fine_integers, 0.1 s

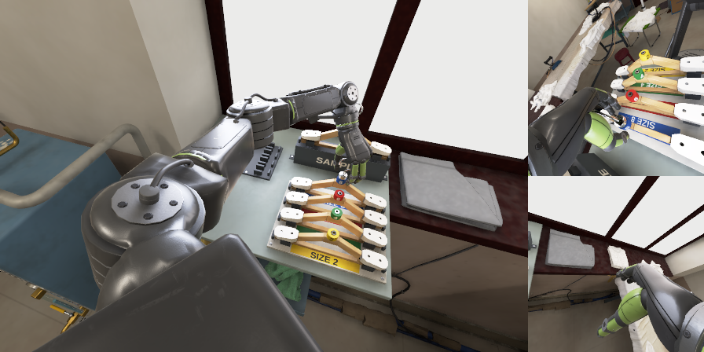R 579 -113 399, 0 0 -100, 100 0 0, 96, tips 15 -12 123, 21 106 124, 4 106 125, -13 107 122, -28 104 102. L 544 309 126, -1 0 -100, 18 98 0, 44, tips 17 -18 124, 24 -78 126, 5 -75 125, -10 -41 58, -22 -41 53. Base. Head 54 48. Camera 72 65 641, 39 54 -74, 81 -59 0
57869,-11278,39940,-22215,-22208,47,9600,1494,-1203,12306,2111,10564,12424,395,10632,12533,-1255,10668,12163,-2815,10435,10223,54394,30950,12589,-2788,-31223,26,4386,1728,-1775,12430,2422,-7809,12592,531,-7513,12532,-1024,-4140,5834,-2208,-4092,5327,0,0,0,9438,8335

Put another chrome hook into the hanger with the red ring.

57861,-11282,39945,-22215,-22210,46,9600,1492,-1200,12307,2112,10562,12425,393,10631,12533,-1256,10666,12164,-2816,10434,10224,54467,30916,15204,-2781,-31233,25,5432,1563,-1174,12410,2363,-8215,12517,627,-8106,12518,-1023,-4083,6327,-2161,-4002,5706,-3,3,3,9434,8334
